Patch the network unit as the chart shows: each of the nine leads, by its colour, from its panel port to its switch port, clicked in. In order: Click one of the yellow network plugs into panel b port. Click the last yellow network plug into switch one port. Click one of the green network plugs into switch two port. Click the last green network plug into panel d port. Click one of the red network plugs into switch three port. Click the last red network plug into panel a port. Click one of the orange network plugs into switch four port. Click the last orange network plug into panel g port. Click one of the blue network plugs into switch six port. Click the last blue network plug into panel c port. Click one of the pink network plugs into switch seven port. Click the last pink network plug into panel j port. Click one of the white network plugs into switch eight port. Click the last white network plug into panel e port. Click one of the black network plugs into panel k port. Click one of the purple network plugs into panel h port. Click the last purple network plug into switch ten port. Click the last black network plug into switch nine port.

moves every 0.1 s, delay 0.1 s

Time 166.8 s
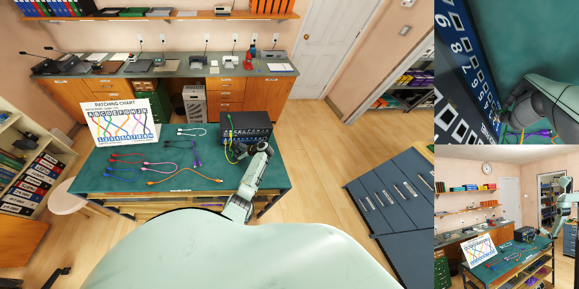C552 R524691401428508569497599485000t520546648i527570651m508554576r486552568e519653289 E469552

R498499506496499500500i497473486
R495499504496498500500i502471485
R495499505497495501500t512525489
R496499507497493502500
R494498506497498501500
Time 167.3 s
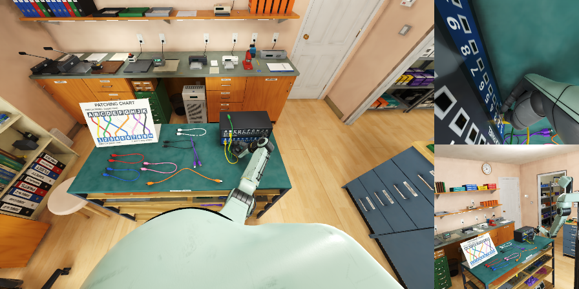C552 R525691404427513567498598479000t510553645i524565650m508554576r486552568e521649294 E469552

R491497505497505499500
R489497505499508499500
R488497505501507499500
R490499507501501501500
R493500508501494502500
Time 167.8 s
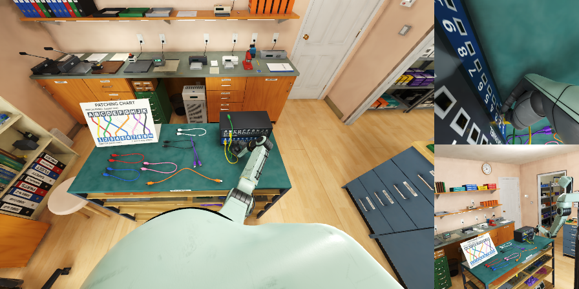C552 R524691404432518571498596474000t509554645i523565650m508554576r486552568e519650293 E469552

R495499508501491503500
R495499508501492503500
R493498507501498501500
R491497505501505499500
R488498504502508499500
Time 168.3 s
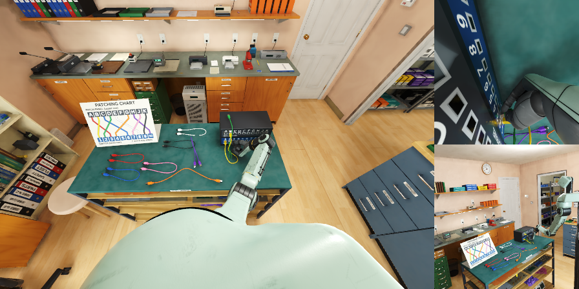C552 R525691404425517564498596473000t509554645i523565650m508554576r486552568e522646298 E469552

R488499505502507500500
R490499506502501501500
R492499507501495502500
R493499507501495502500
hold
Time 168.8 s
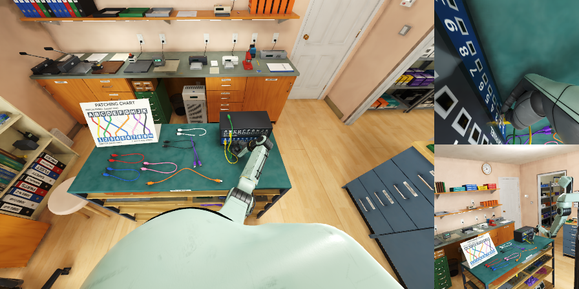C552 R524691404430518569498596473000t509554644i523565650m508554576r486552568e520649295 E469552

hold
hold
hold
R496499503t510516494i503479490
R500500501t503505499i501494498
R500500500501499501500t500499500i500501500
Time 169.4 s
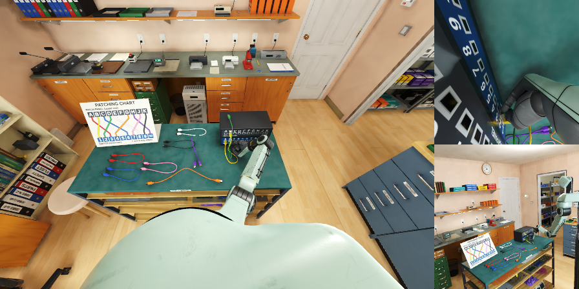C552 R525691404429518568498596473000t509554644i523565650m508554576r486552568e521648295 E469552

hold
R500501501t501499500i500501500
R500501501t501499500i500501500
Rt501497500i499504500
Rt505490502i498510500m500499505r500498504
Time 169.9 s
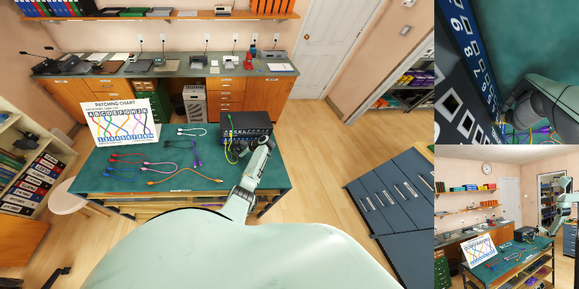C552 R526691404428516567498597474000t508551645i523566650m508554576r486552568e522648295 E469552

Rt510483503i497515500m500499507r500497507
Rt511483503m500499505r500497508
Rt506492502i499504501m500498505r500499507
R499499500t505495502i500499501m500499505r500500505
Rt505495502m500499505
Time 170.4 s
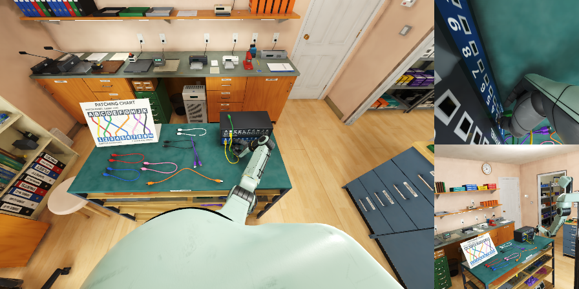C552 R525691403428516567498596474011t516536647i520581650m509552583r487548577e522648295 E469552

R500499502t505494502
Rt505494501m499500503
R500499502501500500500t504498501i500496500m499501502
R498499500503500499500t503501500i500495499
R496498497505501498500t503507499i501490498m500501498r500500498
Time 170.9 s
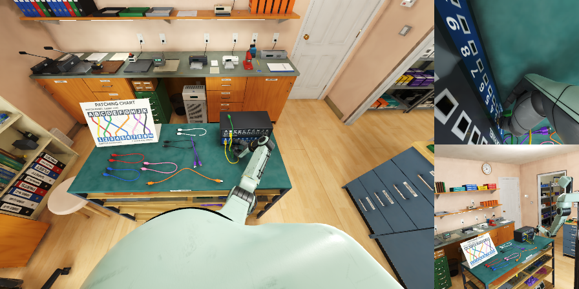C552 R525691403428516567498597475009t518536648i521577651m508552589r486549579e522648295 E469552

R495498495506501498500t501500501i500499500m500501501r500500501
R495500494505500499500m500500501r500500501
R497500496503500499500i499504501
Rt500499500
Ri500501500
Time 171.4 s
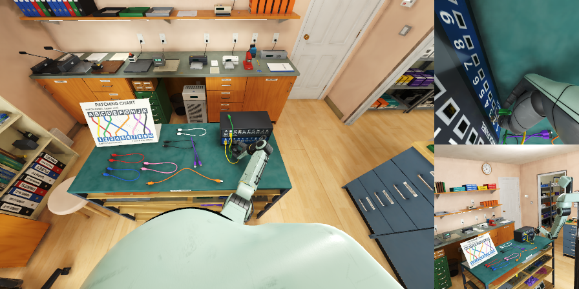C552 R523691401429513569501599483008t519537649i521575650m508552590r486549580e519653289 E469552

hold
hold
Rt500502500i500497500
Rt500505500i500494500
Rt500505500
Rt500505500i501494500
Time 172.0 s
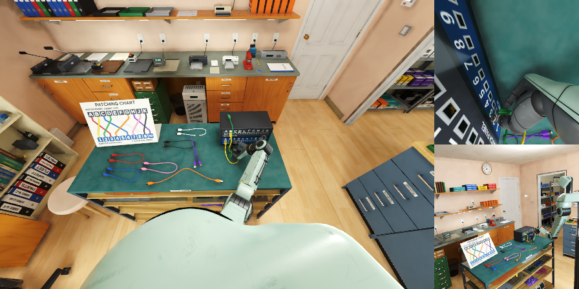C552 R523691401429513569501599483005t519539649i521573651m508552589r486549580e519653289 E469552

Rt500505500i500499500
R500499500t500501499i500497499
Rt501514496i502484495m500500498r500500498
Rt503525490i505472489m500500496r500500496
Rt504534485i507464483
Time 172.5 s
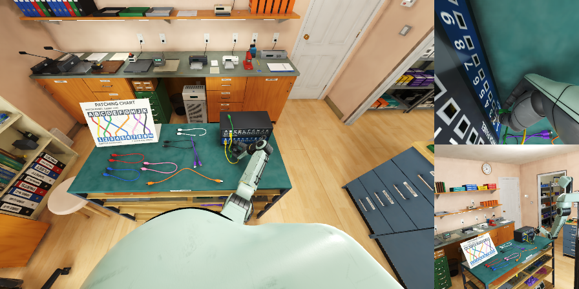C552 R523691401429513569501598483000t519543649i521570651m508552589r486549579e519653289 E469552

Rm500500496r500500496
Rm500500496r500500497
Rm500500496r500500497
Rm500500496r500501497
hold
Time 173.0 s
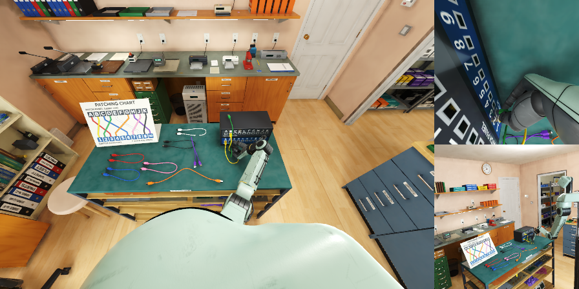C552 R523691401429513569501598483000t519545648i522568651m508553582r487549573e519653289 E469552

Rm500500496r500501497
R500499501499500500500
R499498503497500500500m500501497r500501497
R499498506496500500500
R499497507495500500500
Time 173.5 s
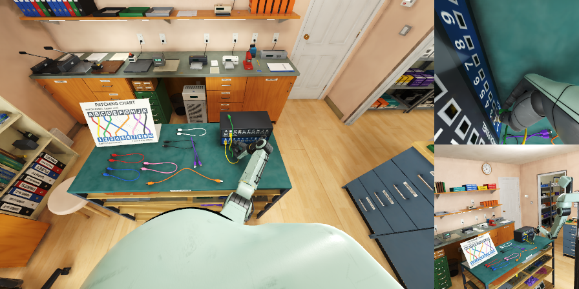C552 R523691401428514568501598480000t519545648i522569651m508553577r486550569e519652290 E469552

R499498508495498500500
R501498511494495500500
R500497511494496500500
R497497509496502499500
R495497508498507499500
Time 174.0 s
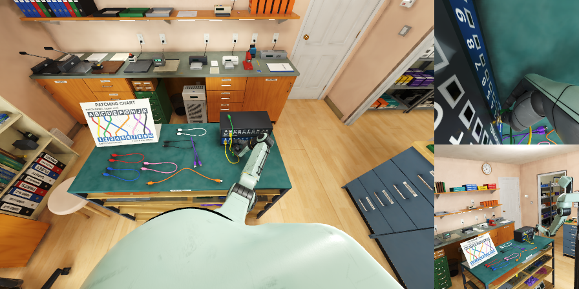C552 R524691403425521563501595470000t516547647i521570651m508554576r486551568e522646298 E469552

R493497507501509498500
R494498507
R497499508500498500500
R500499509499493502500
R502499509500491502500
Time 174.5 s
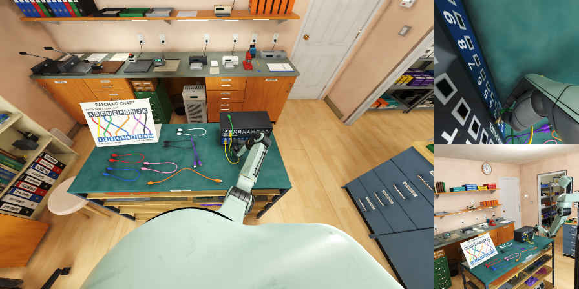C552 R523690404430524568501594467000t515548647i521571651m508554576r486551568e520648296 E469552

R500498509
R497497507501503499500
R494498505502508498500
R493499505503509498500
hold
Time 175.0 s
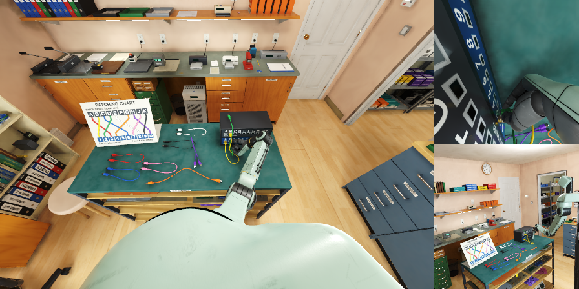C552 R523690404429524566501594467000t515548646i521571651m508554576r486551568e521647297 E469552

R498499506500498501500
R499498506500495501500
R499498505
R498498504500499500500
hold
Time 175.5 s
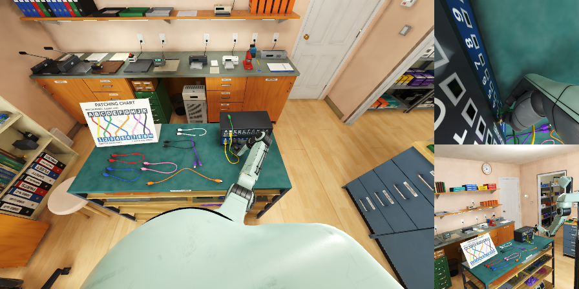C552 R523690404429523566501595467000t515548647i522571651m508554576r486551568e521647297 E469552

hold
hold
hold
R498498505
R498498507
R498498508
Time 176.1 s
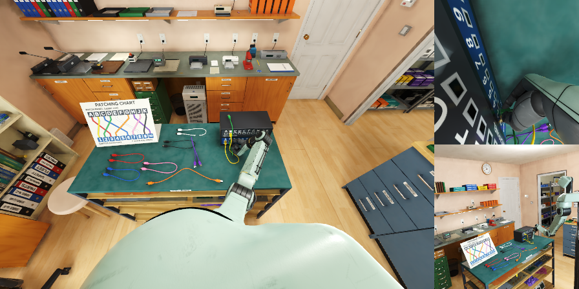C552 R523690405429524566501594467000t514548646i522571651m508554576r486551568e521647298 E469552

R498498508
R497498508
hold
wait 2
R498499505504500500500
R499499503507500500500
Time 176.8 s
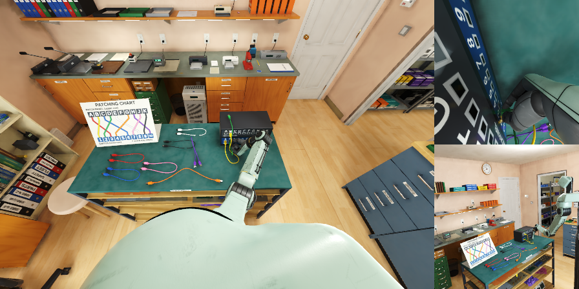C552 R523690405429524566501594466000t514549646i521571651m508554576r486551568e521646299 E469552

R500500500507500500500
R500500499507500500500
R500499500
R500497500
hold
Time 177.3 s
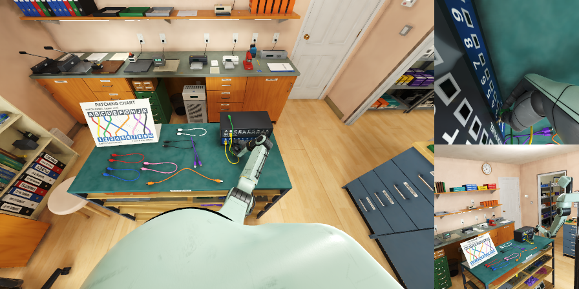C552 R523691404428517568501597476000t516548647i522571651m508554576r486551568e520649294 E469552

R500498501
hold
hold
Rt507526489i506466484
Rt505512496i503481492m500499505r500499505
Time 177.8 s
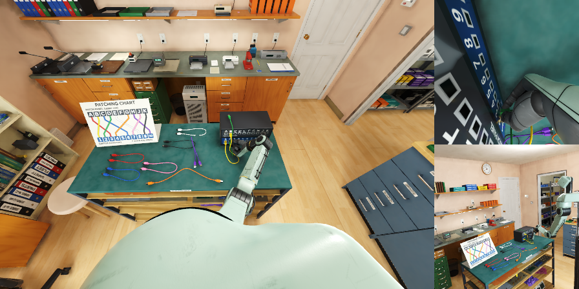C552 R523690404428517568501597476000t516548647i522571651m508554576r486551568e520649294 E469552

Rt504495501i500498498m500497508r500498510
Rt504489502i499505499m500499507r500499509
R501499500t504488502r500499507
Rt504487502i499503499m500500503
Rt505487502m500500503r500500503
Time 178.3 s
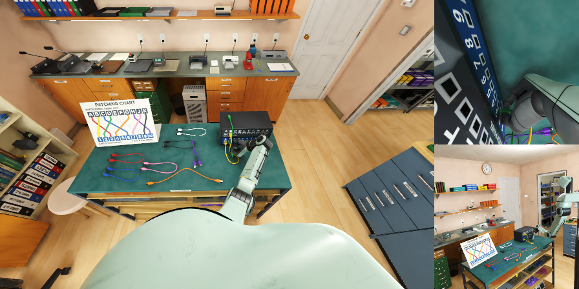C552 R523690404428517568501597476002t516543647i521575650m508552585r487548579e520649294 E469552

Rt506488502m500500503r500500502
Rt506488503i500500501m500500503
Rt507488503m500501502
R502498500t507487503i500499500
R506497496t507487503r500500499
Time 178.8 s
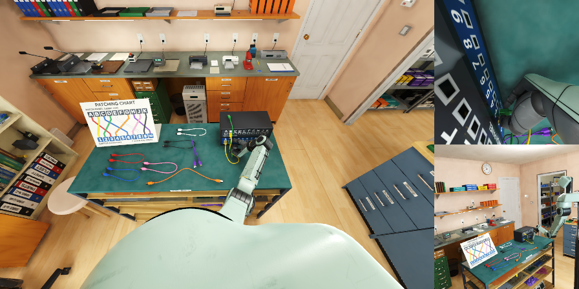C552 R524690403428517567501597476006t517539647i521576651m508552589r487548581e520650294 E469552

R511497491t507488503
R515497487t506492502
R517497484t502499500
R517497484t497507499
R514497486t495509498
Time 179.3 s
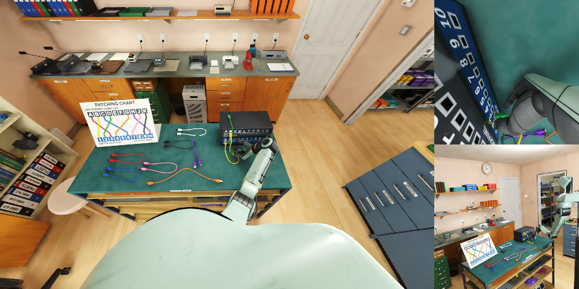C552 R531688397429517568501597477017t524528650i521576650m508553589r487548580e522651290 E469552

R510498489
R507499493t498504499
R503499497
hold
hold
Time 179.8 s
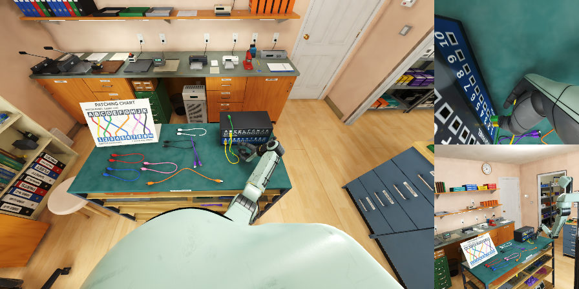C552 R535687393428517568501597477009t520536649i521576650m508553589r487548580e524652288 E469552

R503499492
R506497483
R509495474
R510492470
R510488473501498495500
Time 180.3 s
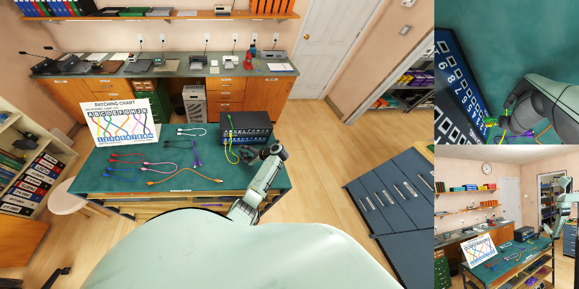C552 R538686384429517568501597476009t520536649i521576650m508553589r487548580e523654283 E469552

R507485482502496490500
R501484500502495487500
R495485515502494485500
R492484521502494483500
R492484521502495483500
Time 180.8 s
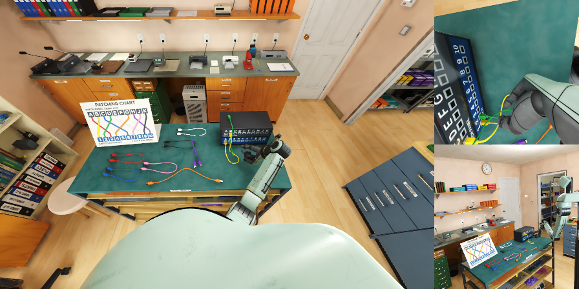C552 R539678382429531563524595480009t520536649i521576650m508553589r487548580e521656281 E469552

R492483519503495483500
R492482516504494483500
R492482514504494483500
R491482512504495483500
R490481510504495483500
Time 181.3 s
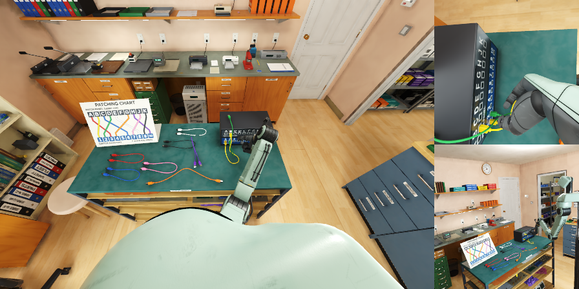C552 R535670391436550558556582490009t520536649i521576650m508553589r487548580e517654288 E469552

R489481508504495484500
R489480507504495484500
R488480506504496483500
R488479507504496483500
R488480507503496483500
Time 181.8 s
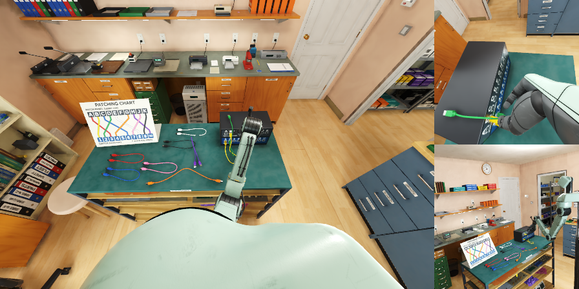C552 R530659395450565557580560502009t520536649i521576650m508553589r487548580e510654291 E469552

R489480509503495483500
R489482512504495483500
R491484516505495484500
R492487519504494484500
R494490523504494484500
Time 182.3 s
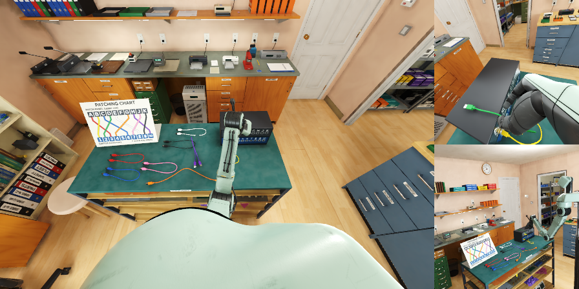C552 R525650402467575558594531514009t520536649i521576650m508553589r487548580e503653294 E469552

R494492526504495484500
R494493525503496486500
R495494522502498488500
R496496518502499491500
R496497514502499494500
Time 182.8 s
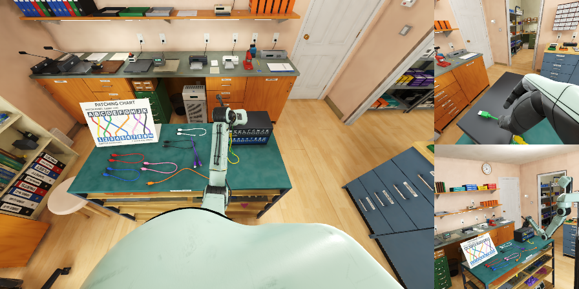C552 R523646415483579559597504523009t520536649i521576650m508553589r487548580e498650299 E469552

R498499507501500497500
hold
hold
hold
hold
R499504506t500496500i500504500
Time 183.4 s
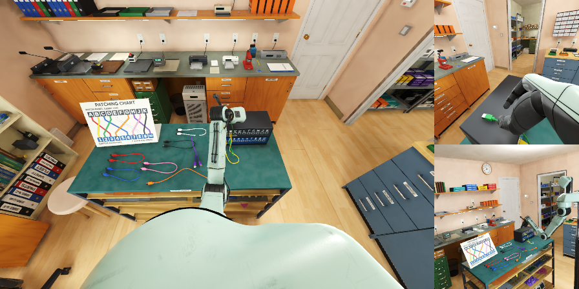C552 R522645418486579560597500523009t520536649i521576650m508553589r487548580e497649301 E469552

R499509512500499500500
R498512517
R497515520501499500500
R496518520
R497519516500499500500
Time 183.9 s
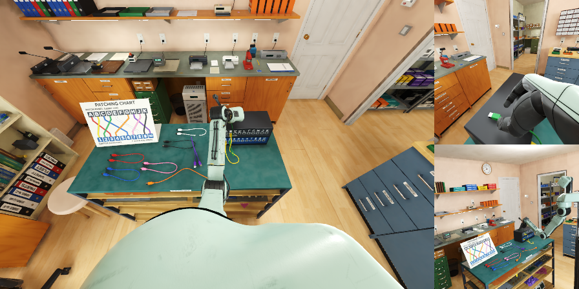C552 R521652426485579560597500524014t519533649i521580650m508553589r487548580e497647303 E469552

R498515511
R499512507
R499507503
hold
hold
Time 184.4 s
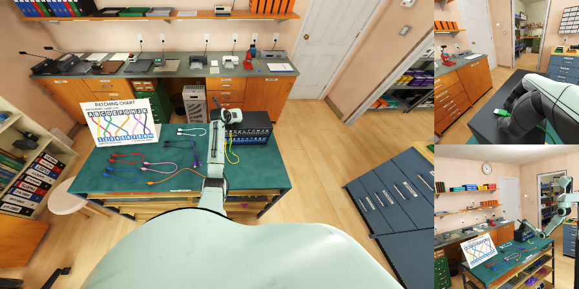C552 R520658431484579560597500525014t520533648i521580650m508553589r487548580e496646306 E469552

hold
Rt499503500i500497500
Rt499505500i500495500
hold
Rt499505500i500495500
Rt499506500i500495500
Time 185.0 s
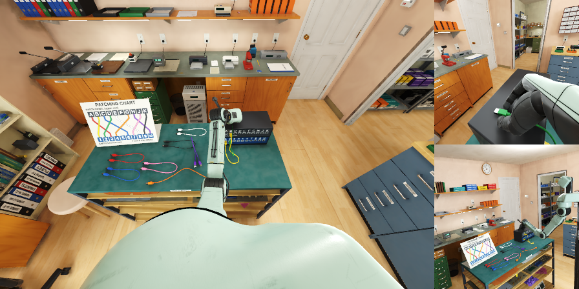C552 R520658431484579560597500525010t520535649i521575650m508553589r487548580e496646306 E469552

Ri501495500
Rt500507499i501495500
Rt500509499i501495500
Ri500495500
Rt499505498i500497499
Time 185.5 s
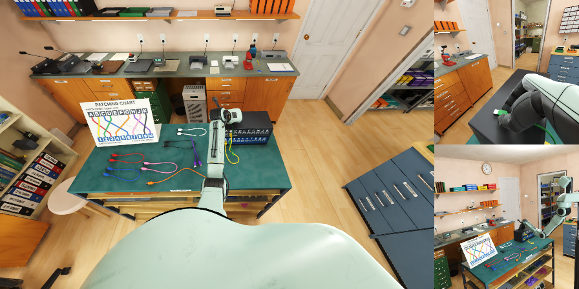C552 R520657431484578560597500525003t520538650i522569651m508553589r487548580e496646305 E469552

Rt500510497i501493497m500500498r500500498
Rt500515495i502489495m500500496r500500496
Rt500516495i502488496
Rm500500496r500500496
Rm500500496r500500497
